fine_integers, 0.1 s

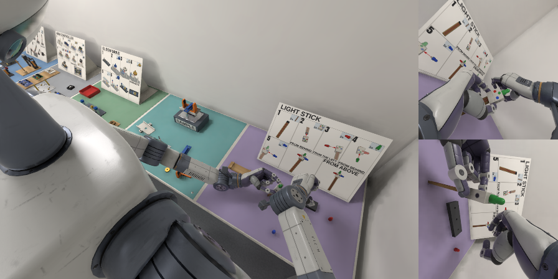R 525 -341 148, 38 -63 -68, 86 52 0, 13, tips 17 28 106, 18 67 108, 7 44 74, -10 40 66, -21 39 60. L 479 -229 135, -9 -99 13, -98 7 -17, 15, tips 15 -24 124, 15 -65 126, 7 -44 66, -10 -42 58, -22 -41 53. Base. Camera 83 -269 810, 48 45 -76, 64 -76 -5
52533,-34104,14788,11691,20656,-5064,1262,1726,2762,10634,1750,6654,10780,662,4393,7432,-961,4022,6575,-2099,3911,5952,47938,-22887,13532,9638,-12600,13308,1524,1537,-2434,12396,1485,-6536,12566,677,-4379,6556,-998,-4189,5795,-2190,-4072,5267,0,0,0

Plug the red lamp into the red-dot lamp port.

53899,-37942,11538,11136,21193,-4656,1261,1726,2746,10635,1751,6658,10776,662,4401,7432,-966,4041,6578,-2160,3903,5961,47721,-22624,13414,9258,-13750,13210,34,1560,-3026,12291,1557,-5962,12439,672,-4441,6527,-1006,-4237,5738,-2159,-4123,5233,-2,0,0
